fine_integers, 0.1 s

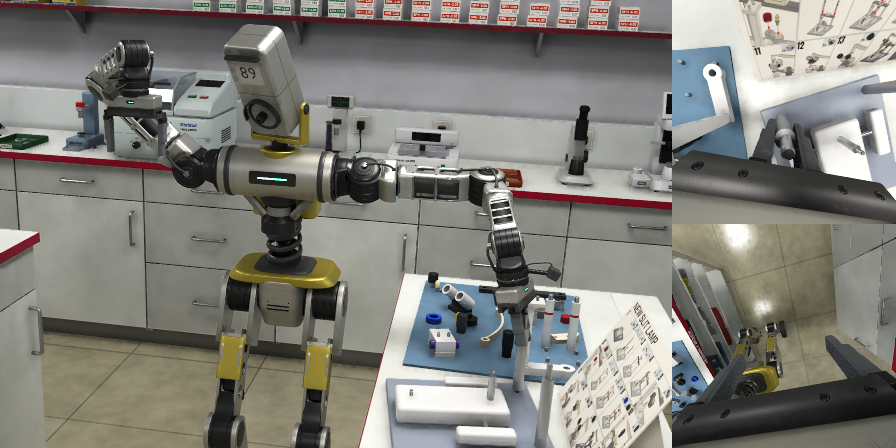R 300 -271 482, 0 0 -100, 0 -100 0, 110. L 357 616 146, 10 25 -96, 93 -35 1, 22. Base. Camera 2003 468 846, -95 -15 -28, -17 98 4
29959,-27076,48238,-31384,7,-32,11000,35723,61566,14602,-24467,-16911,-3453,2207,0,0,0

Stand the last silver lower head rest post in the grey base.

30076,-26887,48280,-31404,6,-12,11000,35816,61630,13099,-24511,-16909,-3359,9,11,3,-2
